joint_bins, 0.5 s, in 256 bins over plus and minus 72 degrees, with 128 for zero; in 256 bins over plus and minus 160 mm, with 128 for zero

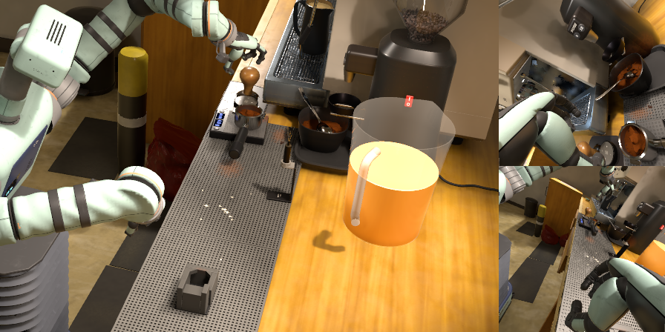R joints 144 90 -107 92 -57 96 115, 501 -250 118, -30 12 -95, 35 94 0, 10, tips 14 24 90, 15 55 91, 6 37 62. L joints 156 73 -106 94 128 -134 125, 583 304 200, 0 30 -95, -74 -64 -20, 40, tips 13 -3 99, 13 -76 99, 6 -36 62. Torso joints 87. Camera 843 -1386 1050, -11 83 -55, 98 19 9

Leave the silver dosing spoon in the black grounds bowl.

128 128 128 128 128 128 128 31 128 128 128 128 128 128 128 128 128 141 126 120 135 143 121 140 129 128 128 128 128 128 128 128 128 128 128
